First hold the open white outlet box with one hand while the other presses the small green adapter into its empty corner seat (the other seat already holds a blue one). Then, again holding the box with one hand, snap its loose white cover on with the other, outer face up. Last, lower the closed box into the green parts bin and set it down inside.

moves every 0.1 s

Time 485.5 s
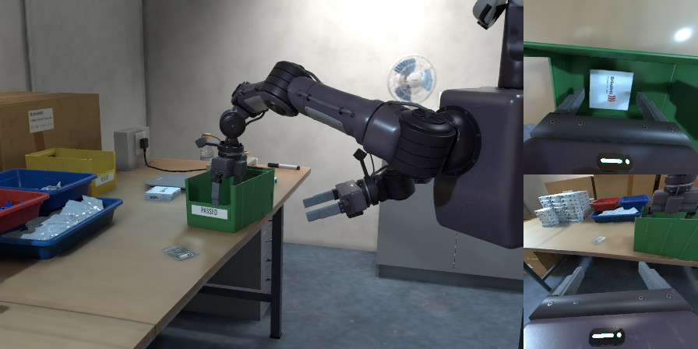C512 R528586542405532501501501600102e641537600 L479594592492600504545500589096e516514521

L502455499500500501500
L505453498501500503500
L510455497503500506500
L516460494504500509500
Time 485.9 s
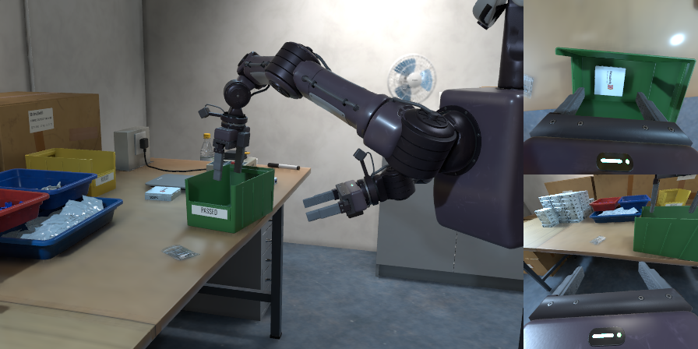C512 R528586542405532501501501600102e641537600 L480575592487599507545500589096e518504518

L521464493506500514500
L521471494507500514500e497477471
L517479496506500510500e503480482
L510489498503500506500e505488492
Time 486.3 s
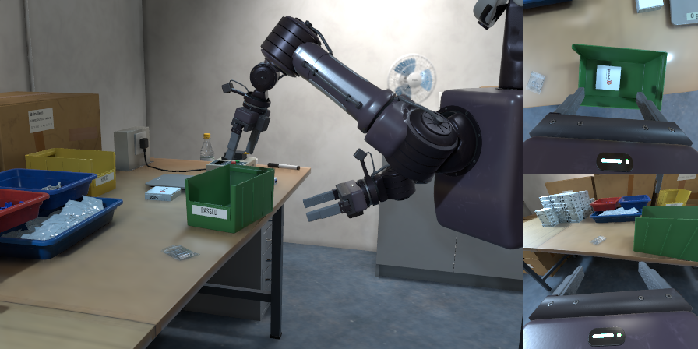C512 R528586542405531501501501600102e641537600 L488562589469594516545500589096e517494505

L504496499
hold
hold
L502499499
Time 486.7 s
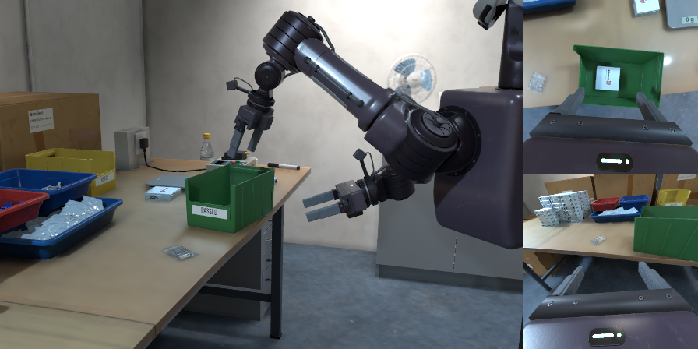C512 R528586542405532501501501600102e641537600 L489561589467593516545500589096e518492504

hold
hold
hold
L501499500
L501499501
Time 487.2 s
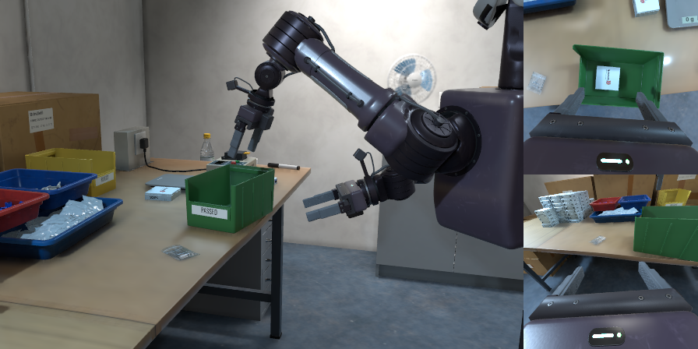C512 R528586542405532501501501600102e641537600 L489561589467593516545500589096e517492504

hold
L501499500
hold
hold
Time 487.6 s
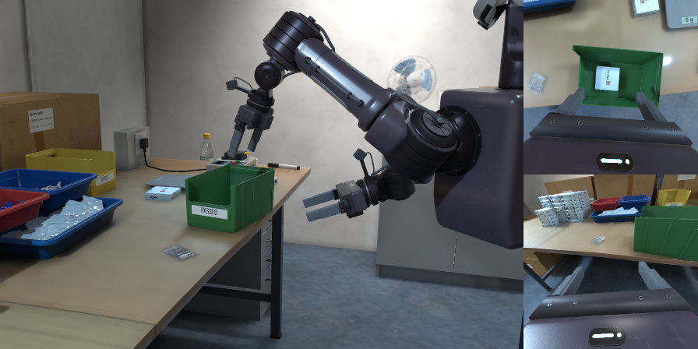C512 R528586542405532501501501600102e641537600 L489561590467593516545500589096e518493504

hold
hold
hold
hold
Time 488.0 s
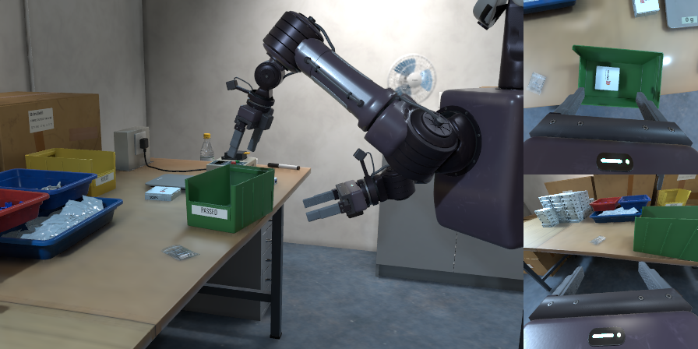C512 R528586542405532501501501600102e641537600 L489561590467593516545500589096e518493504

done
